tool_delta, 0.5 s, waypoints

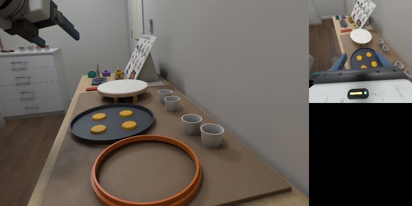R -243 21 518, 19 54 82, 98 -17 -11, 86. Camera 316, -1 36 93, 100 3 0

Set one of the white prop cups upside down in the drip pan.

R452619646485476534496
